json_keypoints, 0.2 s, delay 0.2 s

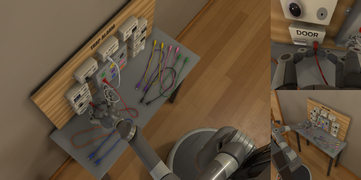R 712 353 68, 92 6 -39, 11 -99 11, 1, tips 0 -15 157, 30 111 168, 0 10 159, -30 108 170. Base. Camera 237 573 1490, 26 -29 -92, -70 -71 3
{"arm": {"points": [602.0, 345.8, 114.7, 711.2, 364.0, 67.3, 713.6, 342.8, 69.5], "thumb": [0.0, -14.6, 156.6], "index": [30.3, 111.1, 168.2], "middle": [0.0, 10.1, 159.2], "ring": [-30.3, 107.9, 169.6]}, "base": [0.0, 0.0, 0.000]}

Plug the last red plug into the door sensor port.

{"arm": {"points": [581.1, 346.7, 120.5, 688.7, 374.1, 70.7, 693.2, 334.4, 74.9], "thumb": [0.0, -22.8, 158.3], "index": [30.3, 125.7, 156.5], "middle": [0.0, 20.2, 159.9], "ring": [-30.3, 125.1, 156.5]}}
